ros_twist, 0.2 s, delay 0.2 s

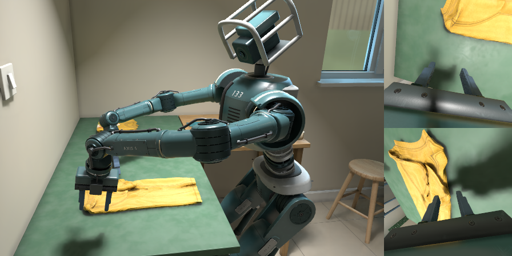R 542 -58 45, -13 48 -87, 21 -84 -49, 38. L 581 246 94, 17 -17 -97, -99 -6 -16, 58. Base. Camera 436 1079 616, -15 -93 -33, -99 15 3

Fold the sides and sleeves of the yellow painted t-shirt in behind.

right_twist: {linear: {x: 0.004, y: -0.001, z: 0.012}, angular: {x: 0.01, y: 0.00, z: 0.20}}
right_gripper: {position: 0.034}
left_twist: {linear: {x: 0.000, y: 0.000, z: 0.000}, angular: {x: 0.00, y: 0.00, z: 0.00}}
left_gripper: {position: 0.058}
cmd_vel: {linear: {x: 0.000, y: 0.000}, angular: {z: 0.00}}
